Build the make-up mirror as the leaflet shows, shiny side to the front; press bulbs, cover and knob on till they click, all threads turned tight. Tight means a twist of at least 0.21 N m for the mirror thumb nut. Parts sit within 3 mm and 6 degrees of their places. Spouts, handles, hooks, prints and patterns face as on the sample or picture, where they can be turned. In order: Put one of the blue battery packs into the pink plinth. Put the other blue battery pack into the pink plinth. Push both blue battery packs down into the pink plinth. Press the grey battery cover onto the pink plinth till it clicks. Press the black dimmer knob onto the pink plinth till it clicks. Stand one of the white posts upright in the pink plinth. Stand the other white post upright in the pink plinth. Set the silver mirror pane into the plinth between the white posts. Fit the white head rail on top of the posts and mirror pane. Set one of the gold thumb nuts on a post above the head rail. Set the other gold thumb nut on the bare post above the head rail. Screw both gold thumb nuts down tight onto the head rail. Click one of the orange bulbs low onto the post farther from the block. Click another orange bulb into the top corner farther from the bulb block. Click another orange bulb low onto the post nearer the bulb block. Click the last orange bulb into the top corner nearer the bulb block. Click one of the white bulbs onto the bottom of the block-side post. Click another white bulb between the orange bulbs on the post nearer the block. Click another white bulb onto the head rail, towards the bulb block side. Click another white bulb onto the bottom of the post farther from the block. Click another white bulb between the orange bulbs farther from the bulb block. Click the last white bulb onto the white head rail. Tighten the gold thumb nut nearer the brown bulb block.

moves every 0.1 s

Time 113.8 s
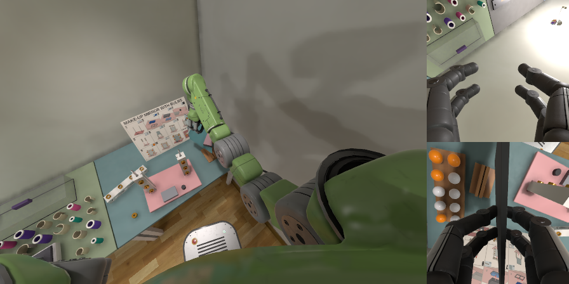C555 R481650376499600493440494421000t519496644i518508645m482507645r482495645e517604313 L291589235431569523427437471055t519536647i518464646m482464647r482535647e391598225

R448469477504467508500
R450470472508468508500
R454470467510470507500
R457469462511471506500
R462468459511472505500
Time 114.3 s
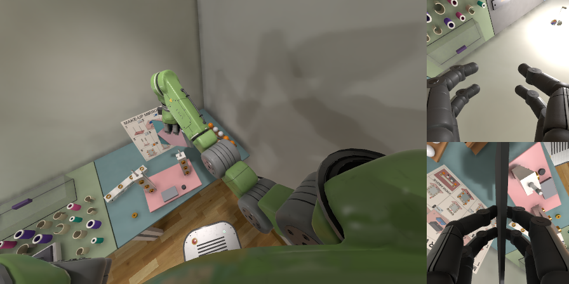C555 R452632359487599506499506400000t519496644i518508645m482507645r482495645e508600303 L292589235431569523427437471055t519536647i518464646m482464647r482535647e391598225

R466468456510473503500
R470468453508475499500
R474470450506477496500t500538467i500448444r500551444
R479477452500480492500
R485487458494483489500
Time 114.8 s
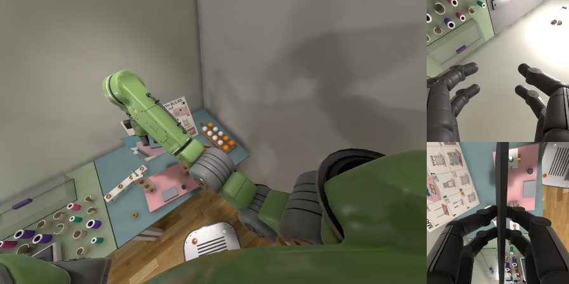C555 R437618334491599509542512410000t519496644i518508645m482507645r482495645e501592290 L292589235431569523427437471055t519536647i518464646m482464647r482535647e391598226

R492497473492489490500
R497505488493495493500
R501505496496498496500
R502502499
hold
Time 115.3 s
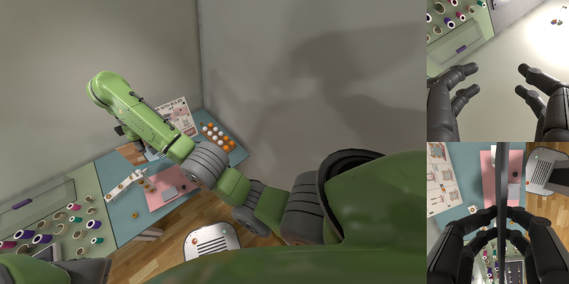C555 R436620329500600500550500413000t519496644i518508645m482507645r482495645e497583289 L292589236431569523427437471055t519536647i518464646m482464647r482535647e391598225

hold
R502498498
hold
hold
hold
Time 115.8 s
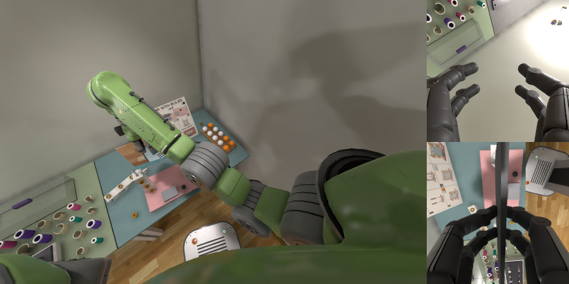C555 R436620329500600500550500413000t519496644i518508645m482507645r482495645e497584289 L292589236431569523427438471055t519536647i518464646m482464647r482535647e391598225

hold
hold
hold
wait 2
R502498498
hold
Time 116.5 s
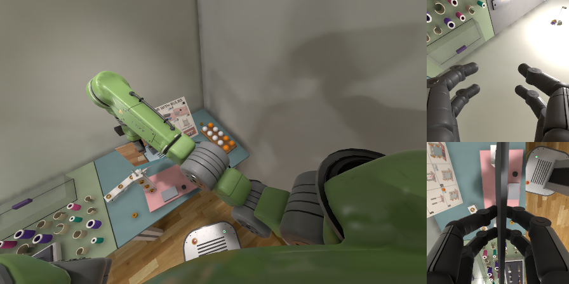C555 R436620328500600500550500413000t519496644i518508645m482507645r482495645e497583289 L292589235431569523427437471055t519536647i518464646m482464647r482535647e391598225

hold
hold
R502502500497500500500
R502505501495499501500t499538468i500448443
R502506501496499501500
R502507501497499501500
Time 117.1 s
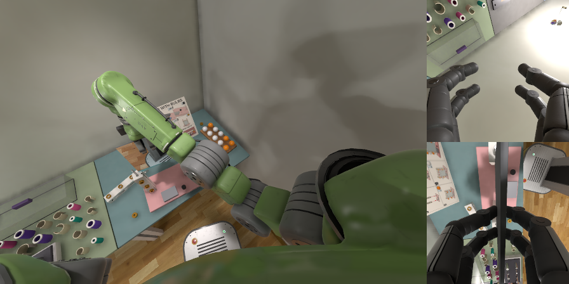C555 R436622329499600495550496414000t518496644i518508645m482507645r482495645e497584290 L292589235431569523427437471055t519536647i518464646m482464647r482535647e391598225

R503506500
R504504499
R503502499501500500500
R502501499501500499500
R501501498
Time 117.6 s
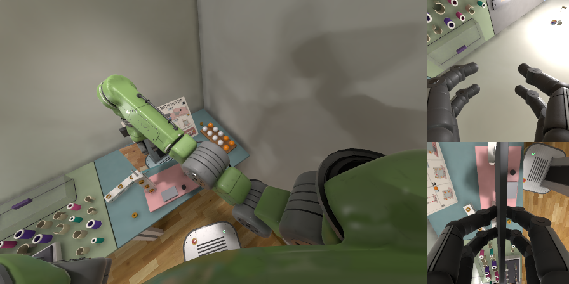C555 R436625329499600495551496414000t518496644i518508645m482507645r482495645e497586291 L292589235431569523427437471055t519536647i518464646m482464647r482535647e391598225

R500502498501500499500
R499503498501500499500
R499504498501500499500
R499503498501500499500
R500502498
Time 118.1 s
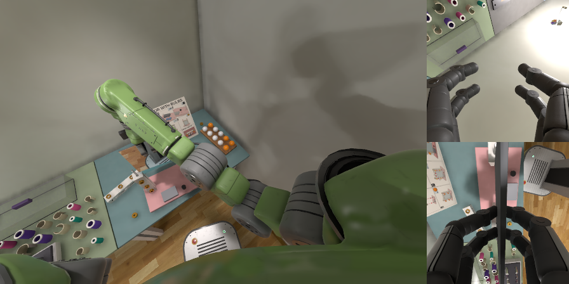C555 R435627329502600496551496414000t518496644i518508645m482507645r482495645e496587290 L292589235431569523427437471055t519536647i518464646m482464647r482535647e391598225

R501500498
R502499498500500500500
hold
hold
hold
R501509499e500502500 Le499501500
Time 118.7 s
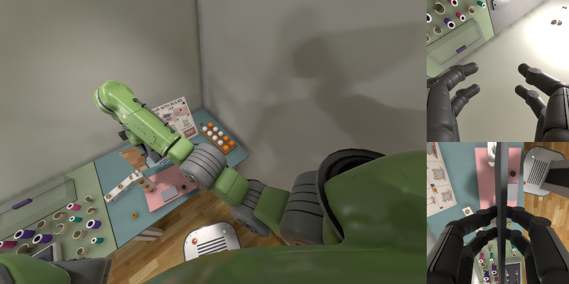C555 R435628328502600496551496414000t518496644i518508645m482507645r482495645e496587290 L292589235431569523427437471055t519536647i518464646m482464647r482535647e391598225

R502520499
R502529499
R502533499
R502536499
R501536499
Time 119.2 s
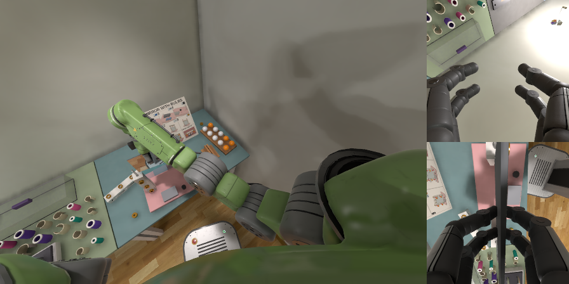C555 R435645328502600496551495414000t518496644i518508645m482507645r482495645e497598289 L292589235431569523427437471055t519536647i518464646m482464647r482535647e391598225

R502536499
R502535499t501538469i500448442m500449444r500551445
R502535499
R501536499
R501536499
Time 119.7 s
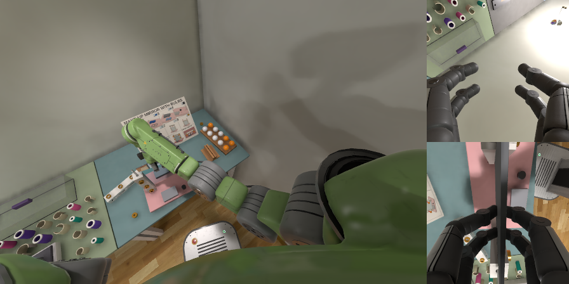C555 R435665328502600496551495414000t519496645i518508645m482507645r482495645e498609289 L292589235431569523427437471055t519536647i518464646m482464647r482535647e391598225

R502534499
R502525499
R502515499
R501508499
R501506499
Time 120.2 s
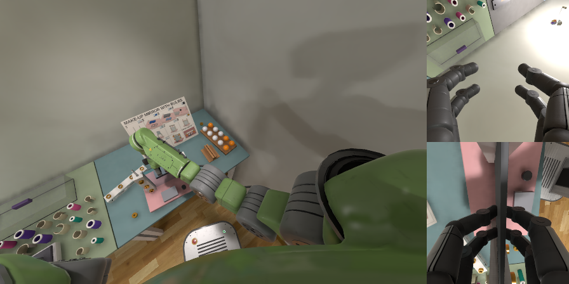C555 R435676328502600496551495414000t519496645i518508645m482507645r482495645e499615288 L292589235431569523427437471055t519536647i518464646m482464647r482535647e391598225

hold
hold
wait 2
R502502499t500521487i500465476m500466477r500533478
Rt499500500i500499500m500499500r500501500
Rt500499500i500501500m500501500r500499500
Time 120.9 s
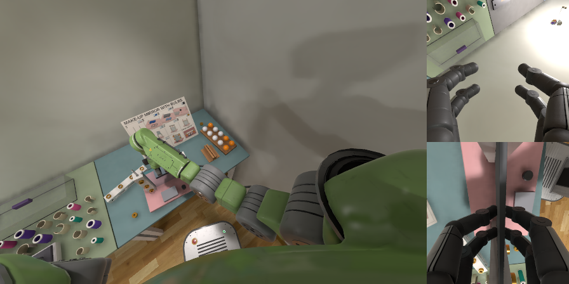C555 R435676329502600496551496414000t519494645i518509646m482509646r482494646e498615289 L292589236431569523427437471055t519536647i518464646m482464647r482535647e391598226

R502502499t500499500i500501500m500501500
Rt500499499i500501499m500501499r500499499
Rt500498500i500501500m500501500r500499500 L502500500
R501496499t500490500i500508500m500508500r500489500 L505503504499501499500
R502490499t500488502i500510501m500510501r500487501 L510508508498502499500
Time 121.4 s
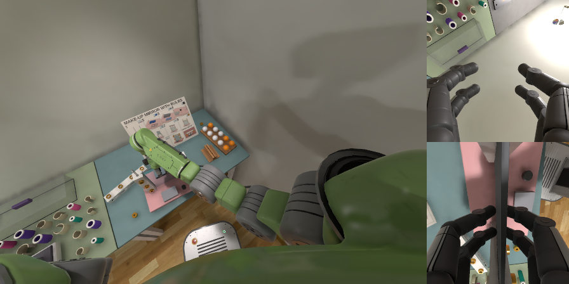C555 R435676328502600496551496414010t519488645i518514646m482514646r482488645e499615288 L293590237432570523427438473055t519536647i518464646m482464647r482535647e392599226

R502483499t500491501i500507501m500508501r500489501 L517517515496503498500
R502478499t500496501m500503501r500495501 L523526522494505496500
R501472500 L528533530493506494500
R501468500t500496500i500503500m500503500r500497500 L531538534492507493500
R501466501t500491500i500508500m500508500r500492500 L532540536491508493500
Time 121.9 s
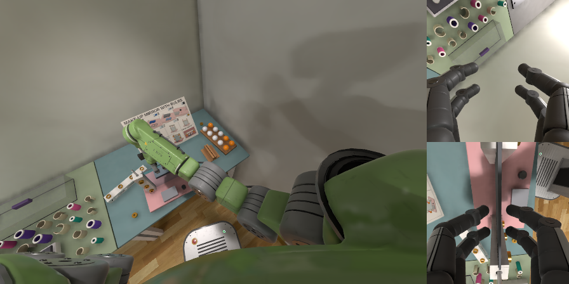C555 R435662329502600496551496414025t519479646i518520647m482520647r482479646e498611289 L306607251441578520419442488055t519536647i518464646m482464647r482535647e400607233

R503467505500499499500 L532540535491509493500
R507473521501496497500m500506500 L532541535492509493500
R512482539502493496500 L532541535493509493500
R518491552503492496500 L531542535493510493500
R523499557505492497500 L530541535492510493500
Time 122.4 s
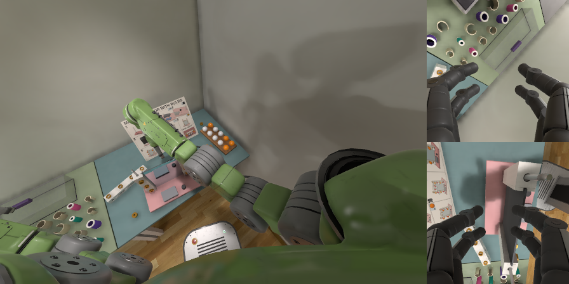C555 R439653344507600499558495418039t519472646i518527647m482527647r482472647e495600297 L321628269453586517413451508055t519536647i518464646m482464647r482535647e413617241

R533504552506493499500 L530542535492510492500
R543506544506494500500 L531542534493510492500
R547508530505497500500 L531541533494511492500
R544507518504499500500 L531541533494511492500
R534506509 L530541534494511493500
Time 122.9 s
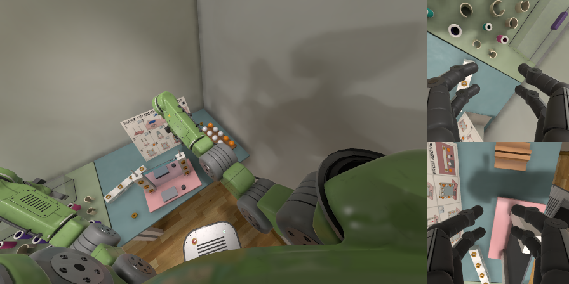C555 R461656365507599508564501423039t519472646i518527647m482527647r482472647e506604302 L339653289470595511411468534055t519536647i518464646m482464647r482535647e420622246

R522504505501500500500 L530541535495511493500
R511503502 L530542537495511492500
L530541537495510492500
L531540536495510492500
L532539536496510492500
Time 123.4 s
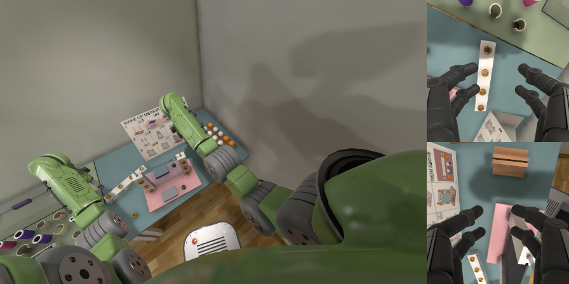C555 R465658366508599509564502423039t519472646i518527647m482527647r482472647e509606301 L356676309486599505417486553055t519536647i518464646m482464647r482535647e422626254

L532540535496509492500
L530541533497507492500
L524540527498506493500
L517536519498504495500
L510527510499502497500
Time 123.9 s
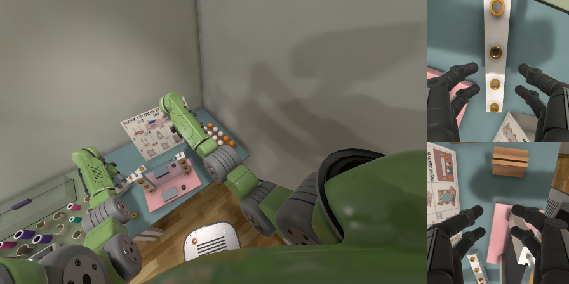C555 R465657366508599509564502423039t519472646i518527647m482527647r482472647e509606301 L368698323499600499422500563055t519536647i518464646m482464647r482535647e420626265

L505517504500501498500
L502508500
L501502499
L501500499
hold
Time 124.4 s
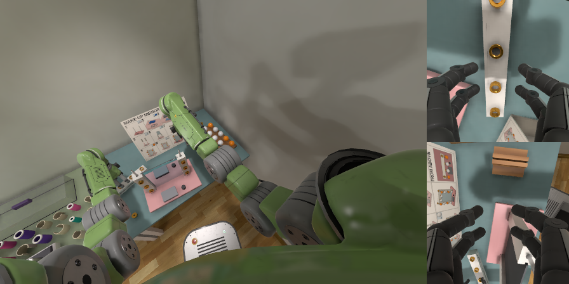C555 R465657366508599509564502423039t519472646i518527647m482527647r482472647e509606301 L369702324500600499422501563055t519536647i518464646m482464647r482535647e419626267

hold
hold
hold
hold
R501499499 L502498498
hold
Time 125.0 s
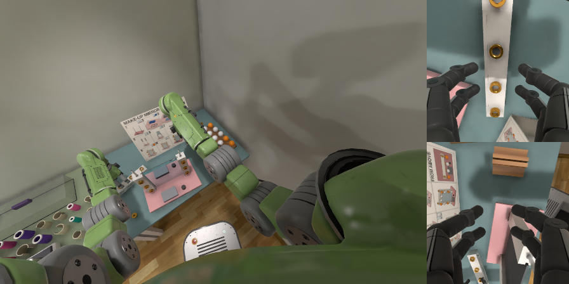C555 R465657366508599509564502423039t519472646i518527647m482527647r482472647e509606301 L369702324500600499422501563055t519536647i518464646m482464647r482535647e419627266

hold
hold
L503504500
L504511500501501500500
L504518500
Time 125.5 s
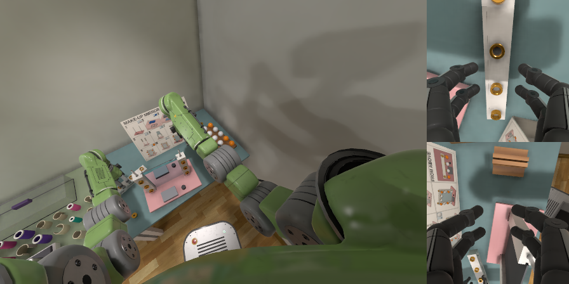C555 R465657366508599509564502423039t519472646i518527647m482527647r482472647e509606301 L370705324500600500423500564055t519536647i518464646m482464647r482535647e419627266

L502521499
L502518499
L501513499t500497500i500503500m500503500r500497500
L501507499t500491500i500508500m500508500r500492500
L501502499t500488500i500512500m500512500r500488500
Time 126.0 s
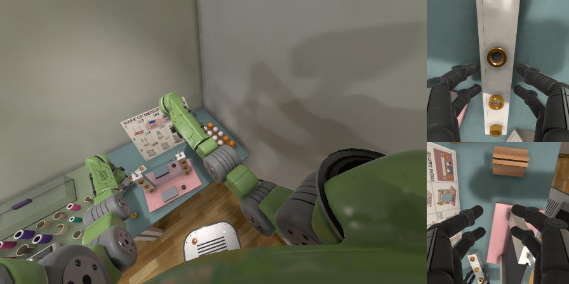C555 R465657366508599509564502423039t519472646i518527647m482527647r482472647e509606301 L370713324500600500423500564050t519533647i518466646m482467647r482533647e418628267

Lt500494498i500509498m500509498r500491498
Lt500480493i500530489m500531489r500470489
Lt500463481i500551470m500551469r500450469
L501499500t500454471i500559455m500559454r500440453
hold
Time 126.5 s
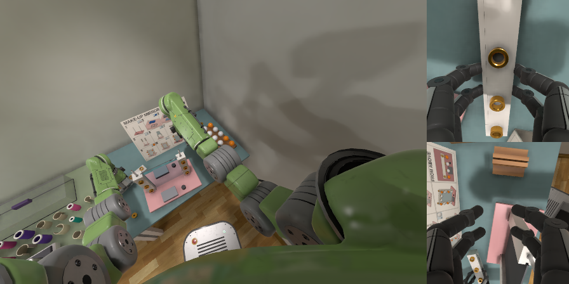C555 R465657366508599509564502423039t519472646i518527647m482527647r482472647e509606301 L370713324500600500423500564036t519526645i518473645m482474645r482526645e418628267

Lr500442455
Lt500456473m500559455r500442456
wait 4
L501497499
hold
hold
hold
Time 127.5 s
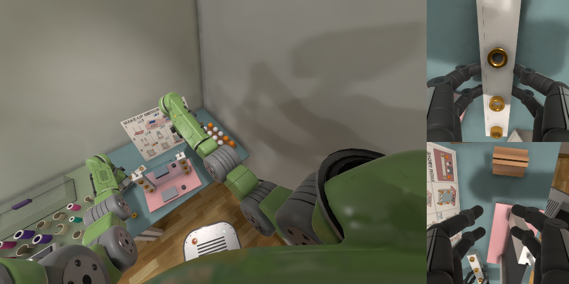C555 R465657366508599509564502423039t519472646i518527647m482527647r482472647e509606301 L370713324500600500423500564036t519525645i518473645m482473645r482526645e418628267

L502494499
L502489499
L502481500500499501500
L502471501500498501500
R502499499 L508458505500495501500
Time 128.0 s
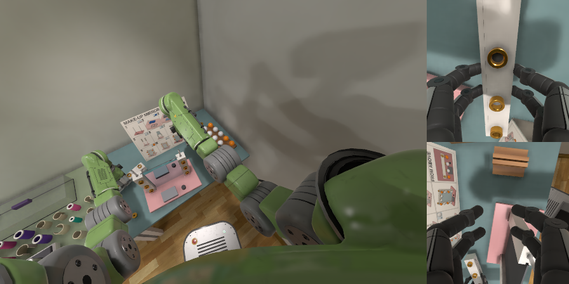C555 R465657366508599509564502423039t519472646i518527647m482527647r482472647e509606301 L371704324499600500422499562036t519525645i518473645m482473645r482526645e420628266

L514447511500493502500
L520444516501494505500
L526445519502496506500
L532448520504498508500
L535450519506500511500
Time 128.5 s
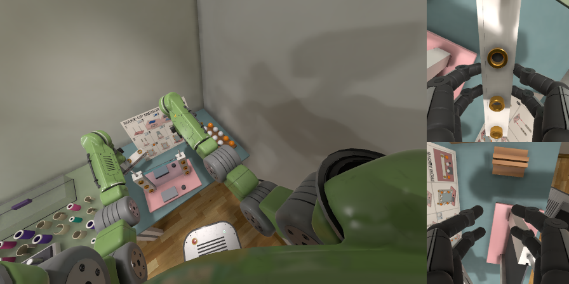C555 R465657366508599509564502423039t519472646i518527647m482527647r482472647e509606301 L381678333489599504417489555036t519525645i518473645m482473645r482526645e428625265

L539452516509503513500
L542453512511506515500
L543457506513509518500
L542461500515511519500
L539467494516513519500
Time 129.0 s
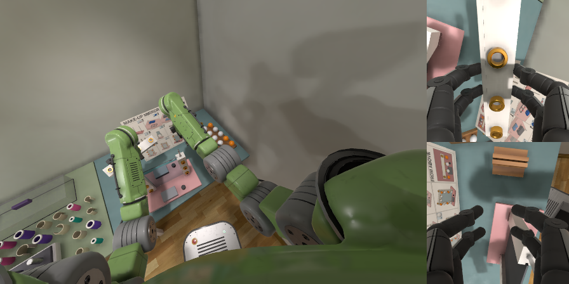C555 R465657366508599509564502423039t519472646i518527647m482527647r482472647e509606301 L403653339460586532436449558036t519525645i518473645m482473645r482526645e444629252

L536472490517514519500
L533477486517514519500t499457474m500559454
L530480484517513518500
Re500501501 L528483482518513517500e502504436
Re500497501 L527484482519513516500
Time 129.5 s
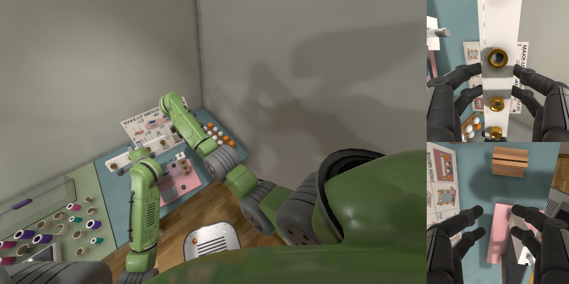C555 R465658366508599508564502423039t519472646i518527647m482527647r482472647e509606301 L419640332448554567473416547036t518525645i518473645m482473645r482525645e450636222

L527486481520512516500
L527487482521511515500
L527490485521509513500
L526494488521506510500
L523500492518503507500
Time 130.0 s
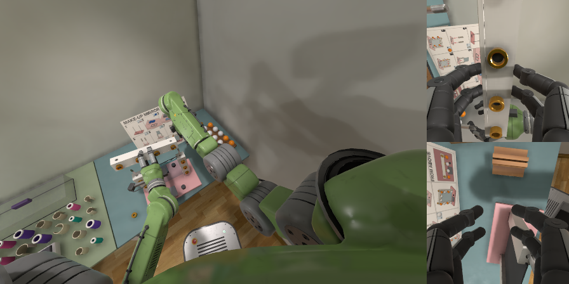C555 R465657367508599509564502423039t519472646i518527647m482527647r482472647e509604302 L433633325453512587500401514036t518525645i518473645m482473645r482525645e441635198

L518504496515501503500
L512508499511499500500
L507509500507498499500
L504506499503498499500
L502502499501499499500
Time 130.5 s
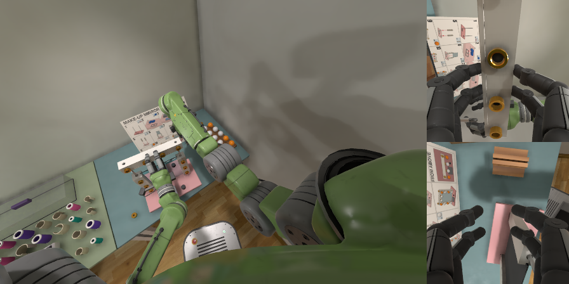C555 R465657366508599509564502423039t519472646i518527647m482527647r482472647e509604301 L437637324451500587500400500036t518525645i518473645m482473645r482525645e436638199

L501499499
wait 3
L501499499
Lt501457474i500559454r500443457
hold
hold
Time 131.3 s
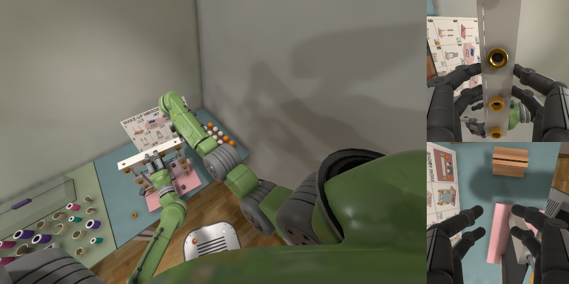C555 R465657366508599509564502423039t519472646i518527647m482527647r482472647e509604302 L437637324451500587500400500036t518525645i518473645m482473645r482525645e436638199

hold
hold
L501500499
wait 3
L501504499499500500500
L500509500
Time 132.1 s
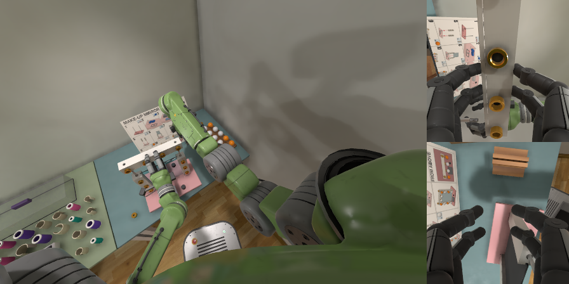C555 R465657366508599509564502423039t519472646i518527647m482527647r482472647e509604302 L437638324451501587500400501036t519525645i518473645m482473645r482526645e436638199

L500510500499500500500
L501509499
L501508499
L501507499
hold
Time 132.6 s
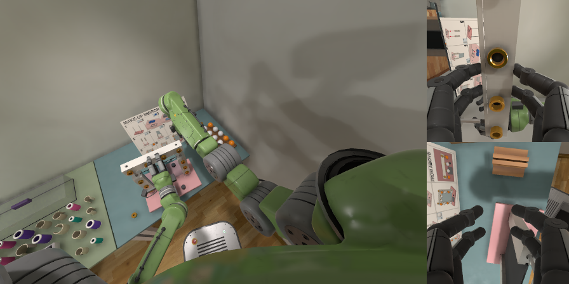C555 R465657366508599509564502423039t519472646i518527647m482527647r482472647e509604302 L437643325451502587500400502036t519525645i518473645m482473645r482526645e437638199

hold
L501499499
hold
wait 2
L501507499
L501516499
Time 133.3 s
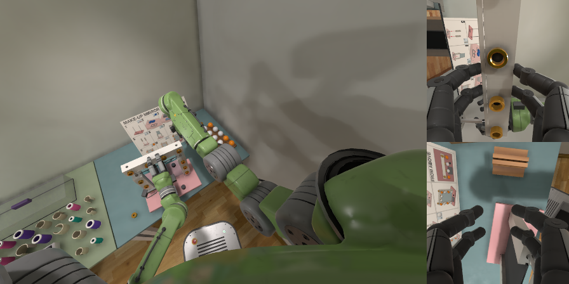C555 R465657366508599509564502423039t519472646i518527647m482527647r482472647e509604302 L437645324451502587500400502036t519525645i518473645m482473645r482526645e437638199

L502523499500501501500
L502525499t499457475
L501519499
L501512499
L501508499
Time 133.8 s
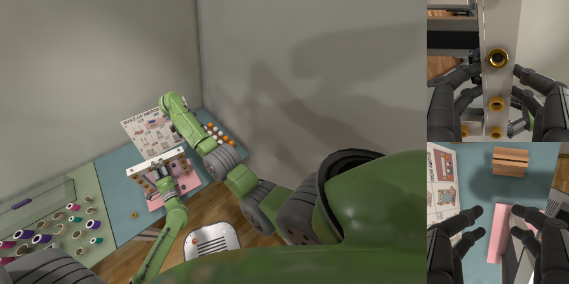C555 R465657366508599509564502423039t519472646i518527647m482527647r482472647e509604302 L437655324451501587500400501036t518525645i518473645m482473645r482525645e437640200

L501506499
L501503499
hold
L501501499499500500500
hold
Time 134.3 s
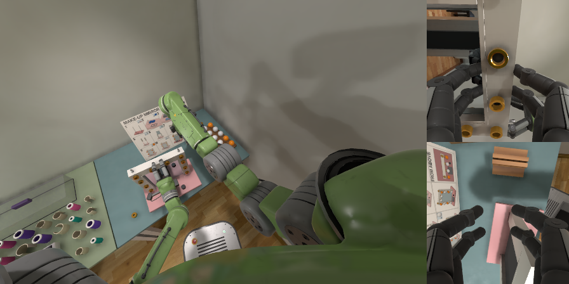C555 R465657367508599509564502423039t519472646i518527647m482527647r482472647e509604302 L437657325451501587500400501036t518526645i518473645m482474645r482526645e437640201

hold
Lt501466484i500550470m500550470r500452472
L501500499t500487496i500520494m500520494r500481494
Lt500501500i500500501m500500501r500500501
Lt499501500i500499500m500499500r500501500
Lt500501500i500499500m500499500
R502499499500500501500 L502500499t500501499i500499499m500498499r500500499
R507498497498499503500 L503499495t500505500i500495500m500494500r500505500
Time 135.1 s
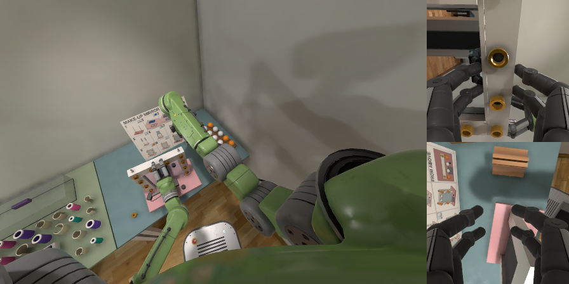C555 R465657366507599509564502423039t519472646i518527647m482527647r482472647e509605302 L437657325451502587500400502042t518529645i518471646m482471646r482529646e437640201

R513496495495499505500 L506499491t500507500i500493500m500493500r500507500
R520493493492498508500 L510499484t500506502i500494501r500507501
R524492492491498510500 L512496477501500499500t500499502i500502501m500503501r500498501
R522493493492498509500 L507487471504498494500r500496501
R517494494493498507500 L497477468507494488500t500495500
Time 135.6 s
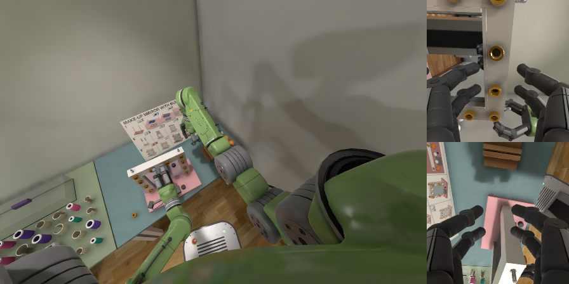C555 R474654363493600496567502425039t519472646i518527647m482527647r482472647e518606301 L440655315451502587496400500050t518533647i518467647m482468647r482533647e428637199

R509496496 L479467472511488482500t500494500i500505500m500505500r500495500
L463461479514483478500t500494498i500508498m500508498r500492498
L454460484517480476500t500481494i500527491m500527491r500473491
L451462487518479477500t500496499i500506499m500506499r500494499
L452465492518480480500t500503502i500495502m500494502r500505502
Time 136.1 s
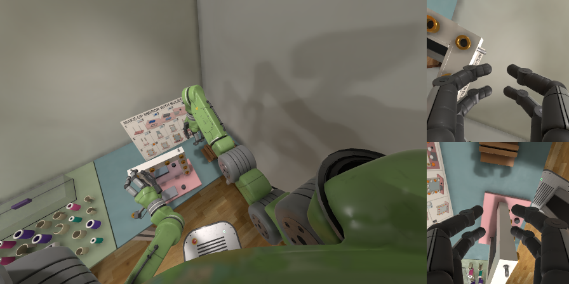C555 R476653362490599493567501426039t519472646i518527647m482527647r482472647e520605301 L421636304429505571463412470015t518518643i518486642m482487642r482514642e430633192

L455469496516482483500
L465476499512486488500m500491502
R501500500 L477484500508491492500
L488492500
L496497499
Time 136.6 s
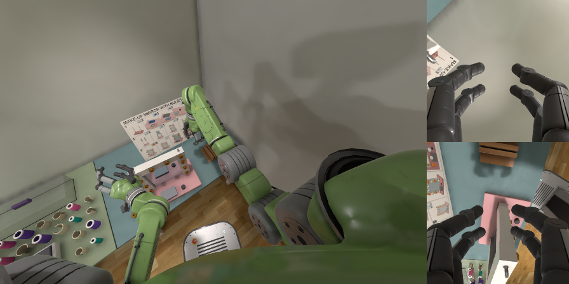C555 R476653362490599493567501426039t519472646i518527647m482527647r482472647e520605301 L405626303418510556455429446037t518527647i518473646m482473647r482527647e444636193

hold
hold
L501499499
B505498505
B514495515
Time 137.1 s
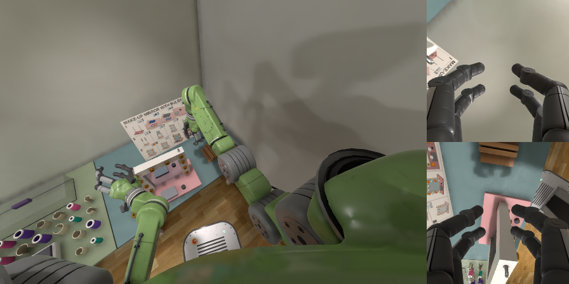C555 R476653363490599493567501426039t519472646i518527647m482527647r482472647e520605302 L404626303418509556455429446038t518527647i518473647m482473647r482527647e444636194

B524491527
B533488536
B541486544
B548484551
B552483556
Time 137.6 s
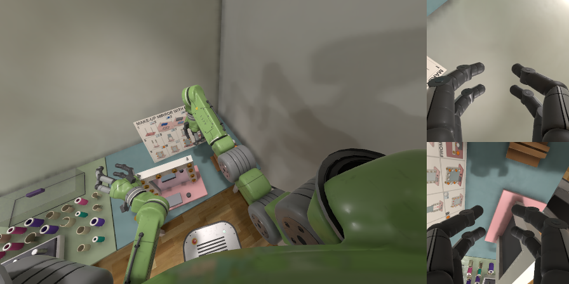C555 R476653363490599493567501426039t519472646i518527647m482527647r482472647e519605302 L404626303418509556455429446038t518527647i518473647m482473647r482527647e444636194

B554482558
B554483558
B553483557
B549484554
B544486548
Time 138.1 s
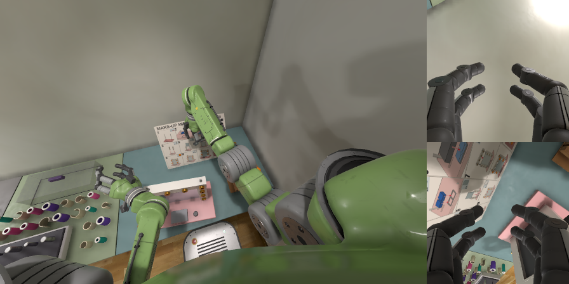C555 R476653362490599492567501426039t519472646i518527647m482527647r482472647e518605304 L404626303418509556455428446038t518527647i518473647m482473647r482527647e445636194

B537488540
B528490531
B519493522
B510496511
hold
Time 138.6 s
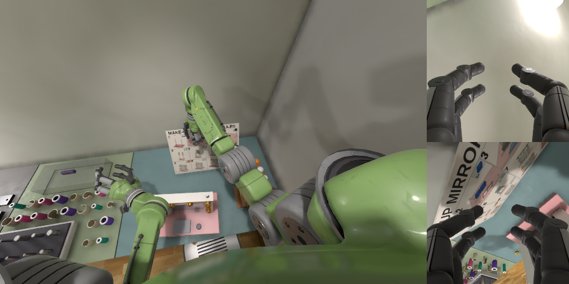C555 R476653361490599492567501426039t519472646i518527647m482527647r482472647e520605299 L405626302418509556455428446038t518527647i518473647m482473647r482527647e444635191

hold
hold
hold
hold
hold
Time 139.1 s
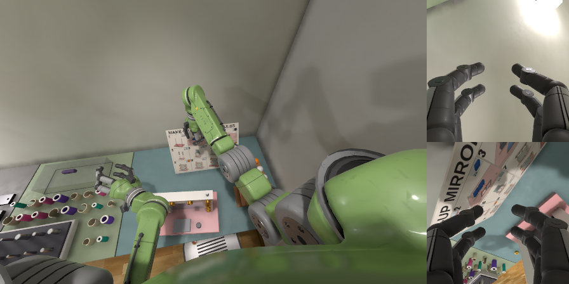C555 R476653363490599493567501426039t519472646i518527647m482527647r482472647e520605302 L404626303418509556455429446038t518527647i518473647m482473647r482527647e444636194

hold
hold
hold
R508501498500501500500
R517506498500502500500
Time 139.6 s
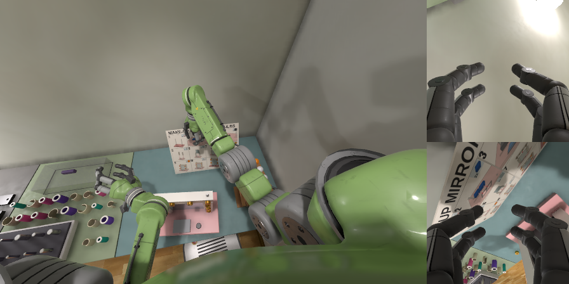C555 R477653362490599493567501426039t519472646i518527647m482527647r482472647e521606301 L404626303418509556455429446038t518527647i518473647m482473647r482527647e444636194

R530511499501504500500
R541515499501506501500
R552518497501508501500
R559521496501509500500
R562521496501510500500
